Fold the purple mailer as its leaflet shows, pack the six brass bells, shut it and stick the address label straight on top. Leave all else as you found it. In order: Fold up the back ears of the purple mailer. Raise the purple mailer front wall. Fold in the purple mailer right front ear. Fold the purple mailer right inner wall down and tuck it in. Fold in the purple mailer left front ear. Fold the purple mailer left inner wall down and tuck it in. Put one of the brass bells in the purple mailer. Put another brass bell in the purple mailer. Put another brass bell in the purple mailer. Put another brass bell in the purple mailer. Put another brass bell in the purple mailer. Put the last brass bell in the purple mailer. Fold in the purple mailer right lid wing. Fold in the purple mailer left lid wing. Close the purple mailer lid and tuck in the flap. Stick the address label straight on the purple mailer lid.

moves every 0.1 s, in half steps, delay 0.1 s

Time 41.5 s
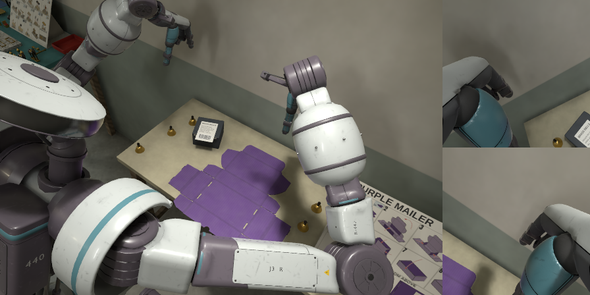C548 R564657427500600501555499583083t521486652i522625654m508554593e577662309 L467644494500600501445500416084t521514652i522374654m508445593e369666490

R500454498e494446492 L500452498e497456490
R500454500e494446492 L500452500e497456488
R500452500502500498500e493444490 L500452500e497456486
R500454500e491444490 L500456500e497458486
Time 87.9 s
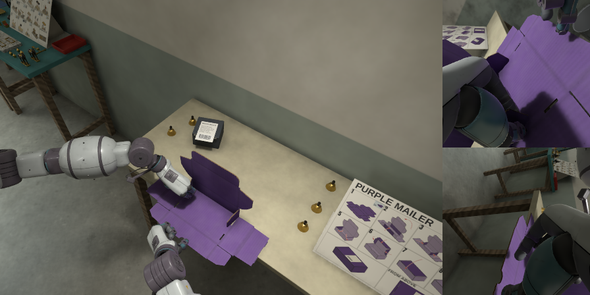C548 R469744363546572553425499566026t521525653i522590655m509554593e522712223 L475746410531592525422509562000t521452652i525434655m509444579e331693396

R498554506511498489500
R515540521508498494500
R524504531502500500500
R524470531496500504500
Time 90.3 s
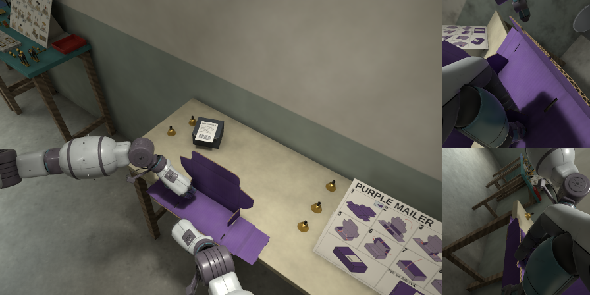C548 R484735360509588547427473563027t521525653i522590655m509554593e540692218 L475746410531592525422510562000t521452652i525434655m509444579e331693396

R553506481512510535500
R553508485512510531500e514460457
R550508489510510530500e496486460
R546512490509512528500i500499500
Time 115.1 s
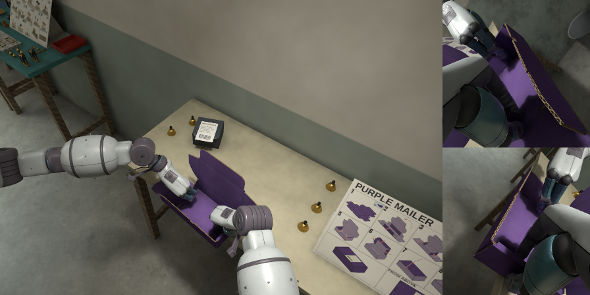C548 R514743369518598507427509568003t522543652i524578653m509556591e538696240 L476746409535591522427511568000t520449651i523421655m509446586e332692397

R510506497507498510500i504476491m500500496
R512504495513498517500m500500497
R514502495517496521500t504532486m500500497
R514502493519496521500m500500497
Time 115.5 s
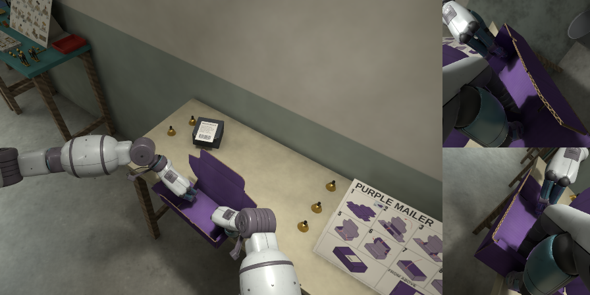C548 R514743369514598511426503567001t522545652i525574652m508560587e538697238 L476746409535591522427511568000t520449651i523421655m509446586e332692397

R514502495517496521500t504532486i504475490m500499498
R510502497515496519500t503530487m500498499
R508500500511498513500i504475490
R504500500506500508500m500498499
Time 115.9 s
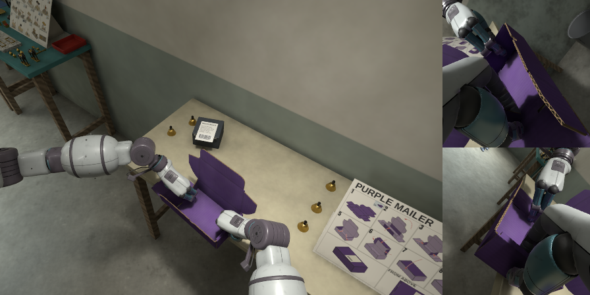C548 R515743368501597522425486564000t523551651i525574653m508561584e537698231 L476746409535591522427511568000t520449651i523421655m509446586e332692397

R504500502504500504500i505473489
hold
Ri502472487m500498498
Ri495471486
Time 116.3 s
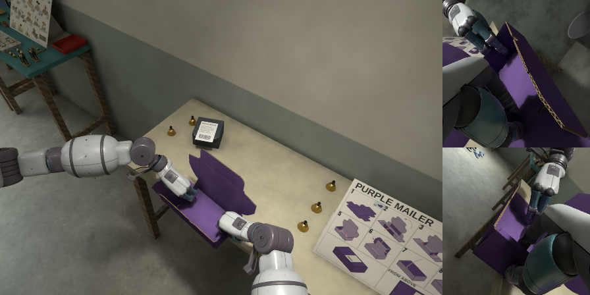C548 R515743368498597526425481564000t529552651i535575654m508559583e536699229 L476746409535591522427511568000t519450651i523421655m509446586e332692397

R500504502498498500500t497524489i494474488m500499498
R500514506494500496500t499519492i497478491m500499498
R500522508492502492500t502515494i501483494m500499498
R500530508494500492500t503514495i502486496
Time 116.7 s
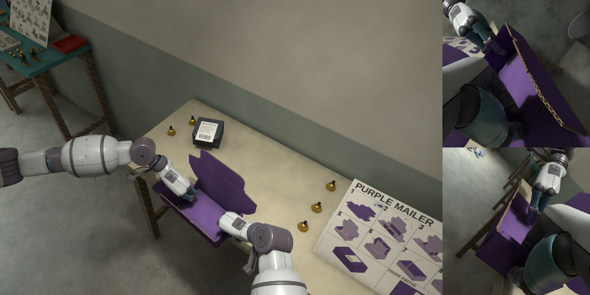C548 R515743368499597525425483564000t522552651i524575653m508557580e536699230 L476746409535591522427511568000t519450651i523421655m509446587e332692397

R502536506494500496500t503512495i502488496
R502544506494500498500t501511496
R502550506494500498500t501510497i502489497
R502550506496500498500t501509497i501490497
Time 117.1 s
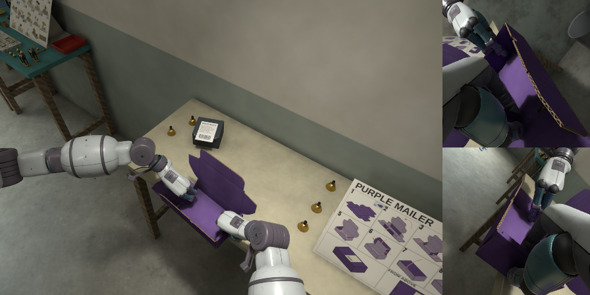C548 R515744368503598522425488565000t522551651i524574653m509557578e536698232 L476746409535591523427511568000t519450651i523421655m509446587e332692397

Ri501491497
Rt501510497
Rt501510497i501493498
R504544504
R502534502t501510497 L502524508
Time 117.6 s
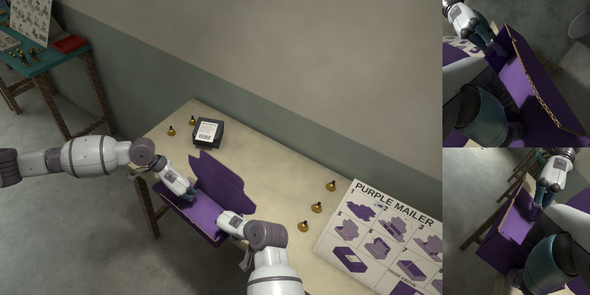C548 R515744368504598522425488565000t522549652i524574653m509557576e536699232 L476747409535591522427511567000t519450651i523420655m509446588e332693397

R500524500 L502520508
R500516500 L502518508
R500510502t501509497
R506510508498496500500 L500520508498494504500
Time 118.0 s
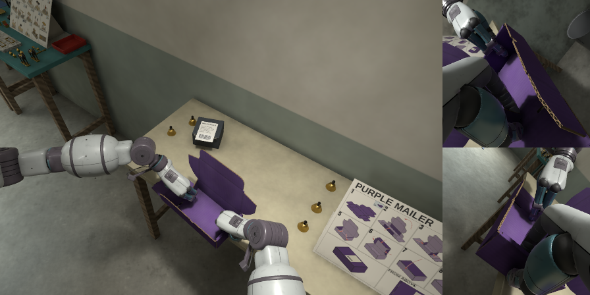C548 R515744368503598521425489565000t522550652i524574653m509557578e537698232 L476746409534591522427511568000t519450651i523420655m509446588e332692397

R513510513498490500500 L500518508498490504500
R517510517500488500500 L500520506498488504500
R517508517500490500500 L500520504498488504500
R511508511498494500500 Lt503507502
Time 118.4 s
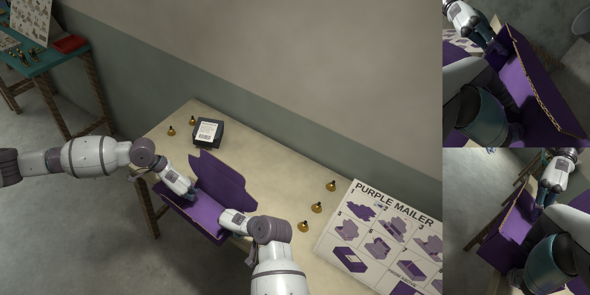C548 R517744370502598521421489560000t522550652i524575653m509556578e537698236 L476746410532592525422510562000t519451651i523419655m509446588e331693397

hold
hold
hold
R498508502498504498500t500504499i500496499
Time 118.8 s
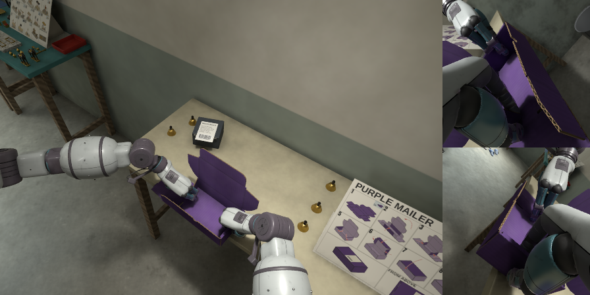C548 R518744371502598520420489559000t522550652i524575653m509556578e538698237 L476746410532592525422510561000t519452651i523419655m509446589e331693397

R494508500498506496500t500499500i500501500
R494500500496506496500e506492500
R494488502494504494500i500501500
R496458504494502494500t501500500i500501500
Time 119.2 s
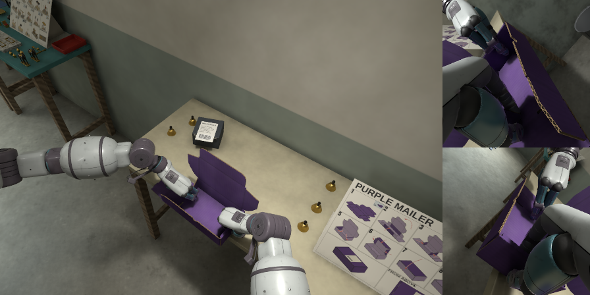C548 R517743371506598518422493562000t522547652i524576654m509556579e539696237 L476746410532592525422510561000t519452651i523419655m509446589e331693396

R494432506496500494500t501499500i500502500
R485428521500504494500t500495499i499506500m500500501
R468448540502510494500t499484500i498510501m500499506
R453486561506514496500t499484501i498509501m500498509
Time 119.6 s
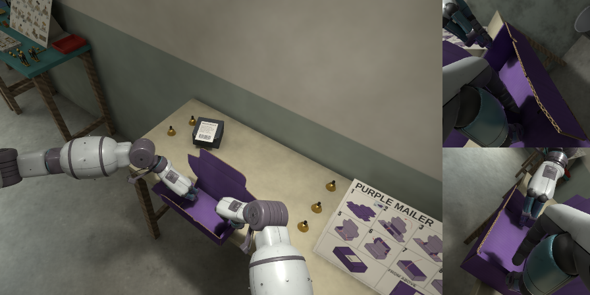C548 R515730373510598517423497564004t522544652i523580654m509556579e541693240 L476746410532592525422510561000t519452651i523419655m509446589e331693396

R448520571508516496500t500489501i499505501m500499509
R457558556506514498500m500501505
R470576538i500499500m500500503
R485578519502504500500i500498500m500500503
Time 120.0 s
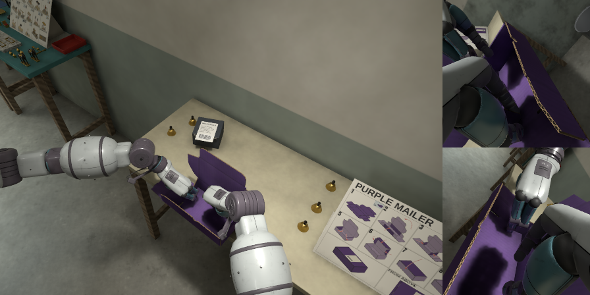C548 R506736385514597519430497571021t521530653i522588655m509555589e536698249 L476746410532592525422511561000t519452651i523419655m509447589e331693396

R493566510
R498556504m500500502
R498546502m500500502
R502536502500502500500
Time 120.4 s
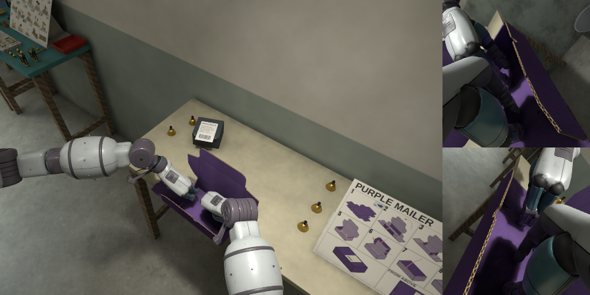C548 R504746387515597519431496572020t521530653i522586655m509555592e532703250 L476746410532592525422510561000t519452651i523419655m509447589e331693396

R502536502t501501501
hold
Ri501497500
Rt503504500i501494499m500500497 L500512504
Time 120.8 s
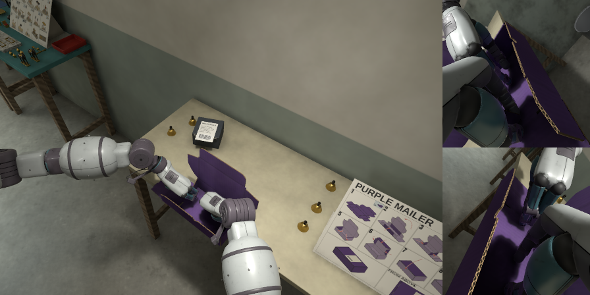C548 R504746387517597518432498573019t519530653i522586655m509555593e531703250 L476746410532592525421510561000t518452651i523419655m509446589e331693396

Rt503506499i501492498m500499496 L500482504490504501500t503510502i500499499m500499502
Rt503505500i501494499 L502444504482508497500t503517502i499494499m500499503
Rt503504500i501497499m500500496 L502412504478508495500t502518501i499490500
Rt503504500i500499500m500500496 L496410498474508493500i499491500
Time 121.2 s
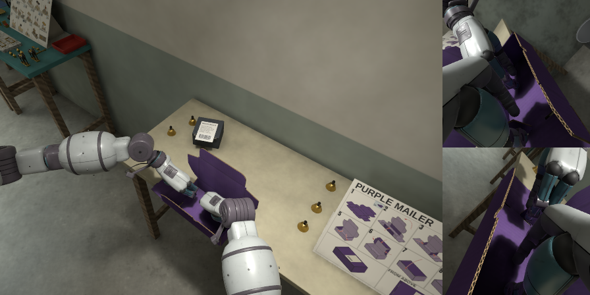C548 R504747387517597518432498573016t519530652i523581654m509554588e531703250 L476736409534593515424518563018t521468653i523414655m509445592e331690399

Rm500500496 L477436485469504488500t500507500
Rm500500496 L456466472467500484500
Rt503503500 L442486465467498482500
Rt502502500i500501500m500501498 L440490465467498480500e422504458
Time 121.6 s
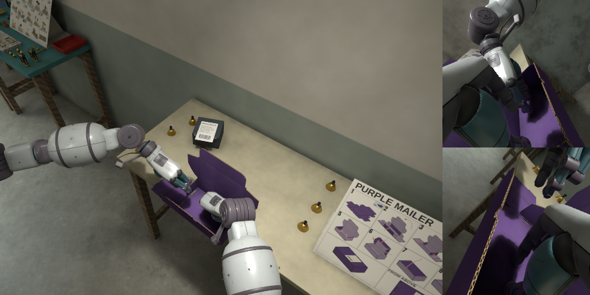C548 R504747387517597518432498573016t519531652i523581654m509554584e531703250 L470726403542591497427536559027t521474653i522409655m509445593e324688397

Rm500501500 L440494465467496480500
Rt503502501m500500502 L442498465465496478500
Rt503504500i500499500 L448512473467496478500
Rt503506500i501497500m500500499 L457528486469494478500
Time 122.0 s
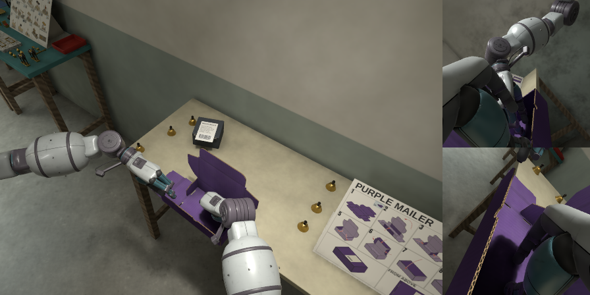C548 R504747387517597518432498573016t519531652i523581654m509554584e532703250 L456724394557579477434561544027t521475653i522409655m509445593e306692384

Rt503506500m500500497 L470550506469492476500
Ri500497500m500500496 L483566519473492475500e510572427
Rt502505500i500499500m500501497 L508564530481494483500
Rt503503500i500501500m500501499 L530550536489498491500
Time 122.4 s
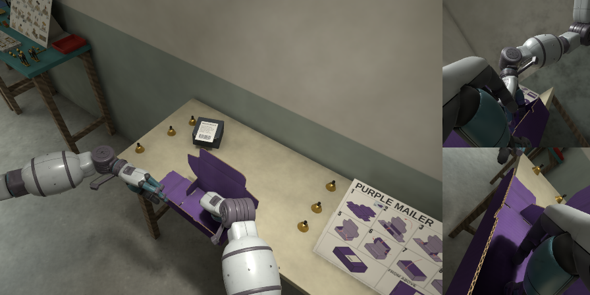C548 R504747387517597518432498573017t519530652i523580654m509555580e532704250 L453734396570564468443577529027t521475653i522409655m509445593e307705370

Rm500500502 L544530542496506498500
Rt502502500i499502500m500499504 L548514542500514504500
Rt502501501i499503501m500499505 L556502535502516506500e573494556
Rt502502501i499502501m500500504 L561502521502518508500e575494552
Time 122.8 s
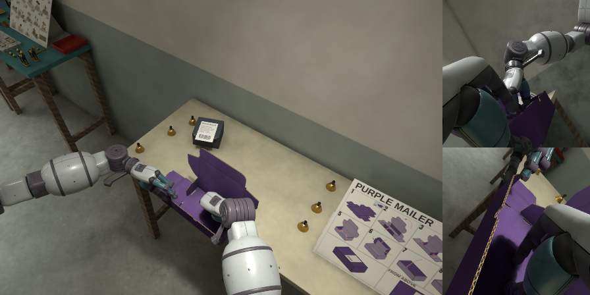C548 R504747387517597518432498573017t519531652i523581654m509554583e532703250 L461737402568563462446578531028t522475653i522409655m509445593e318709374

Rt502503500i500501500m500500502 L564502505503518510500e572496542
L563502489501516510500e566498535
Rt502502500i499502500 L557504471499514512500
L546506458497514516500
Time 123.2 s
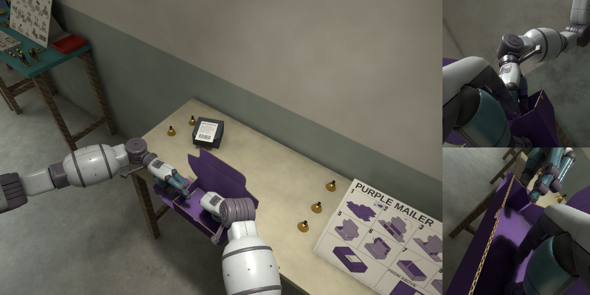C548 R504747387517597518432498573016t519531652i523581654m509554586e532703250 L473737401559567455445574538028t522475653i522409655m509445593e333708383

Rt502505500i500498500 L531506450497512516500t499499500
Rt503507500i501497500m500501497 L517504451497510514500
Rm500500496 L508506466
hold
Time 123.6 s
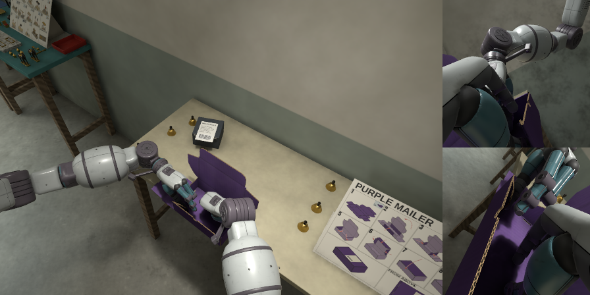C548 R504747387517597518432498573017t519531652i523581654m509555584e532703250 L478738390548571449441569542028t520475653i522409655m509445593e339707386

Rt502504500i500499500m500500497
Rt502503500i499501500m500501499 Lt502499500
Rt502502500m500500501
Ri499502500m500500504
Rt502501501i499503501m500499505 L502504504t503499499
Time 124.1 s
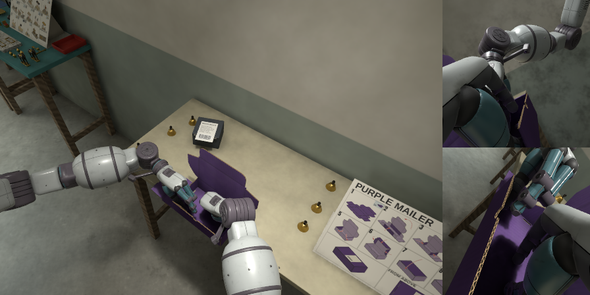C548 R504747387517597518432498573017t519531652i523581654m509555581e532703250 L478738389548571449441569542028t520475653i522409655m509445593e339707386

Rm500500504
Rt503503500i500501500 Lt503499500
Rt503502500i500502500 L502504504
Rt502501500
Rt502502501
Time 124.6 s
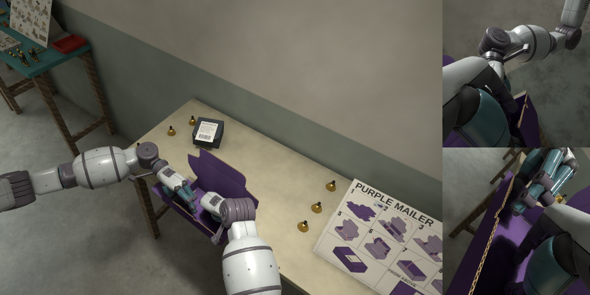C548 R504747387517597518432498573017t519531652i523581654m509555587e532703250 L478738389548571449441569542027t521475653i522409655m509445593e339708386

Rt502505500i500498500m500500499 L500484506500498500500t503502500i499498500e488490509
Rt502507500i500497500m500500496 L495450510502494498500e473480513
L483426519502488496500t503502500e452472511
Rt502505500i500498500m500500496 L469424526502484494500i500499500e440472503
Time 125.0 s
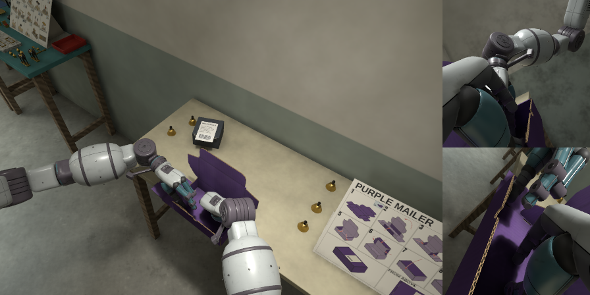C548 R504747387517597518432498573016t519531652i523581654m509555584e532704250 L477731390550571451441569541030t522477653i522407655m509445593e337706387

Rt503504500i500501500 L448448537502482492500e423476490
Rt503502500m499500500 L426480548500478492500t499501500e408482473
Ri500502500m500500502 L411502557500474492500t498500500e400484459
Rt502501501m500500504 L405510559499472490500e401484453
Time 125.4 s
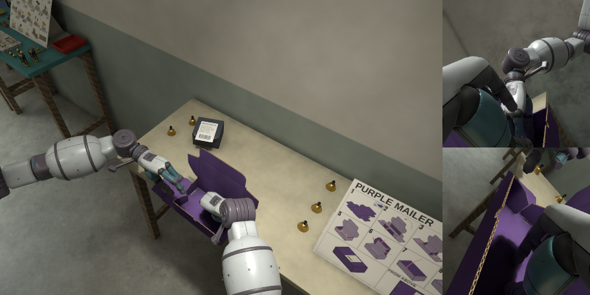C548 R504747387517597518432498573016t519531652i523581654m509555582e531703250 L465721398560570460439572533031t523477653i522407655m509445593e321700386

Rt502501501i499503501m500500504 L405514559499474490500e409484449
Rt503503501i500501501 L407520559500474492500e419488444
Rt503503500m500500501 L415534557502474492500e437498441
Rt503502500 L423558552500478494500e455514440
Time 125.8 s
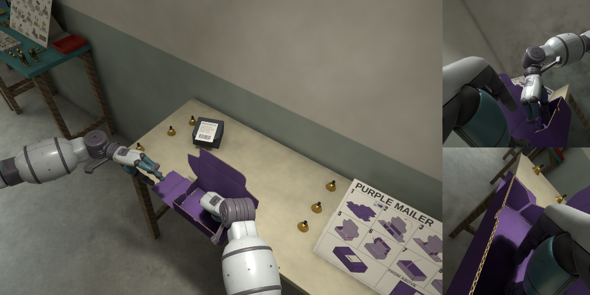C548 R504747387517597518432498573016t519531652i523581654m509555586e531703250 L443724412572565475439576521031t522477653i522407655m509445593e299696372

Ri500502500 L434578548500480494500e479526445
Rt502501501m500500501 L446592545500484496500
Ri500503500m500500502 L456598540498486498500
Rm500500503 L460606536498486498500e518540463
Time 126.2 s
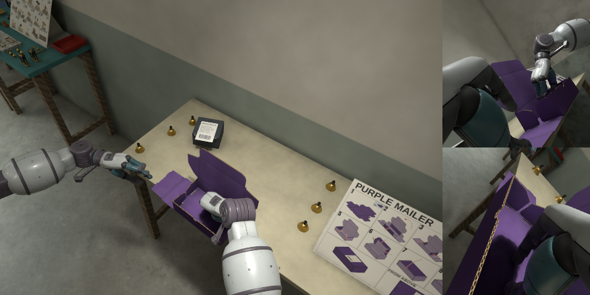C548 R504747387517597518432498573017t519531652i523582654m509555586e531703250 L432738420576562483439578514031t522477653i522407655m509445593e296701364

Rt502500501 L473604527e525538473
Rt503501500 L493596518500494500500e535538484
Rt503503500i500499500m500500499 L516576503e538532490
Rm500500498 L535552488e530524492
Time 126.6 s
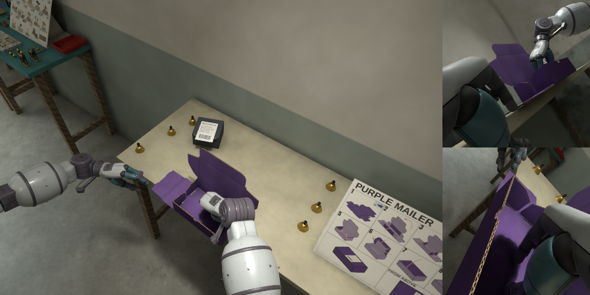C548 R504747387517597518432498573017t519530652i523582654m509554589e532704251 L427757424579561488440579510031t522477653i522407655m509445593e302709358

Rt503506500i500497500m500500496 L541510482
Rt503507500i500496500m500500496 L537470480500502502500
Rm500500496 L532440490500508502500
Rt503506500i500498500m500500496 L540432494500516502500e500472546
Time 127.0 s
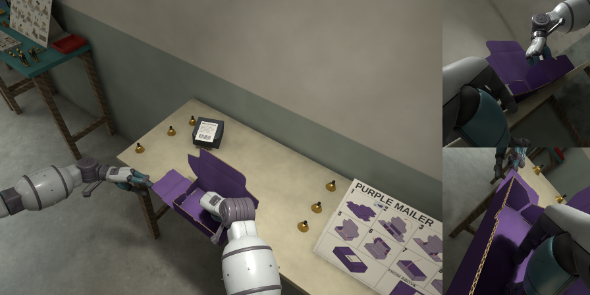C548 R504747387517597518432498573017t519530653i523581654m509555585e532703251 L433756421578561487440579510029t522477653i522411654m509445593e305712357

Rt503505500i500501500 L550434497500522502500i500495500
Rt503504500m500501500 L558436501500526502500i499495500
Rt503503500i500502500m500500503 L562442499500530502500
Rt503501500m500500504 L566448497500530502500i499497501
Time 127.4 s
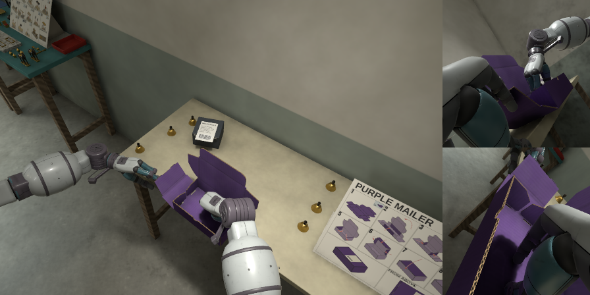C548 R504747387517597518432498573017t519531653i523582654m509555582e531703250 L443742419575561475442579520031t522477653i522407654m509445593e308707368

Rm500499504 L572458492498530502500e571492562
Ri500502501m500500504 L579470486498530502500e581496560
Rt503502501i500501501 L565480489500524500500i500499500e570498544
Rt503504500i500499500m500500501 L536494496500512500500
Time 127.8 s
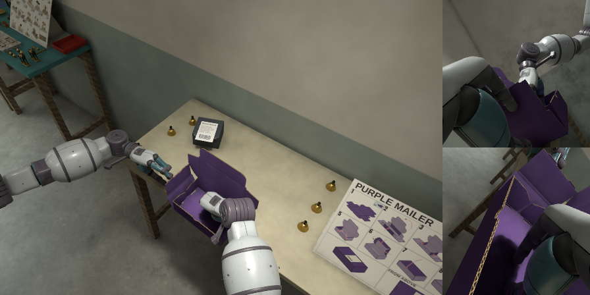C548 R504747387517597518432498573017t519530652i523582654m509554587e532703250 L458733415568561459448579532032t522477653i521405655m509445593e323706380

Ri500501500m500500499 Li500500499
Rt503502501
Ri500501500
Rm500500501
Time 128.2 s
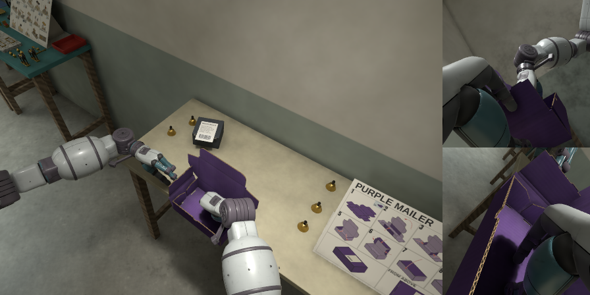C548 R504747387517597518432498573017t519531652i523582654m509554587e532703250 L460732415566561457449579534031t522477653i521406654m509445593e328706383

Rt503501500i500502500 Li500500501
Rm500500502 L518504497498502500500
L537504488498504498500
Rt503503500i500500501 L553508483498506496500
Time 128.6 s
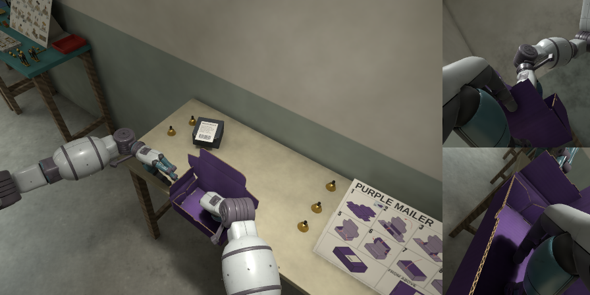C548 R504747387517597518432498573017t519530652i523582654m509554589e532703251 L463732413566561456450580534031t522477653i522407655m509445593e330707383

Rt503507500i500496500m500500498 L555512483500506498500
Rt503510499i501494499m500500496 L551518483504506504500
Rt503508499i501496499 L545520486510506507500
Rt503506500i500499500m500500496 L537520488517506515500e517482527
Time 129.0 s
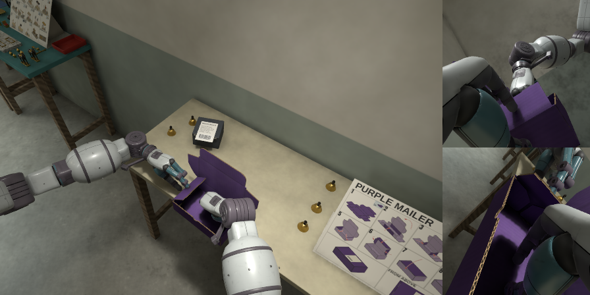C548 R504747387517597518432498573015t519531652i523579654m509554586e532703250 L471734410564561454451579537031t522477653i522407655m509445593e338709383

Rt503503501i500503501m500500496 L526514491523506521500
Rt503502501m500500498 L512506497521504519500
Ri499504501m500500501
Rt503501501i499505501m500500503
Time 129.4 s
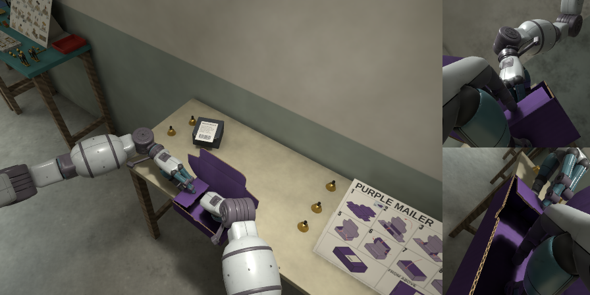C548 R504747387517597518432498573014t519532652i524579654m509554582e532703250 L475736408555574461444567549031t522477653i521406655m509445593e340705389

Rt503500501m500500504 Li500501499
Rm499500504
Rm499500504 L504508502506500508500t500496500i500501500
L506510500519498519500i500499500
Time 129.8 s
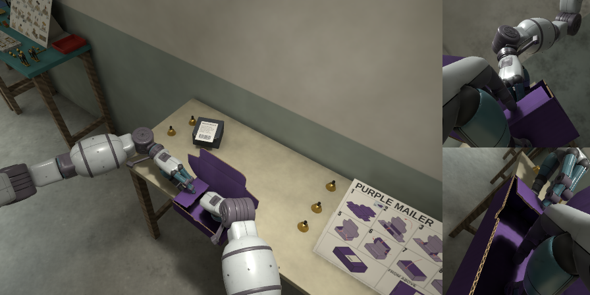C548 R504747387517597518432498573016t519531653i523581654m509554587e532703251 L475736408555575462444566549032t522477653i521405654m509445593e339704389

Rm500500502 L508510498527498525500t500496500
Rt503500500m500500502 L508514498527498527500t500497500
Ri499503500 L508514498527496527500t500497500e494458534
L508512500527496527500i501504500e496456534
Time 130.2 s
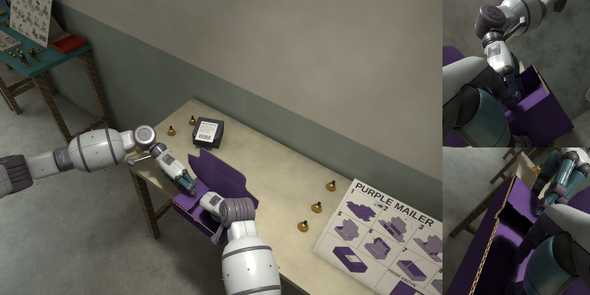C548 R504747387517597518432498573016t519531652i523582654m508554590e532703251 L475739407541588477433546559027t522472653i521404654m509445593e337698394

Rm500500501 L508510498527496527500t500497500i501506500m500500498
Rt503502501i500501501 L510510497527496527500t500497500i501507500m500500497
Rt503506500i500497500m500500498 L510512497527496527500t500496499m500500496
Rt503507500i500496500m500500496 L510514497527494527500t500496499i501505500
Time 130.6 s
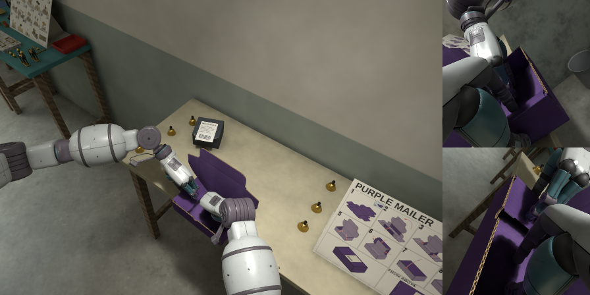C548 R504747387517597518432498573016t519531652i523582654m508554591e531703250 L476740407524597497425520563021t522469653i522410654m509445590e338690401

Rt503506500i500498500 L508514500527494527500t500496499
Rt503504500i500499500m500500496 L510514499527494525500i500504500
Rt503503500i500501500m500500496 L508512502519496517500t500497500
Rt503502500i500502500m500501498 L506508502508498508500t500497500i500503500m500500499
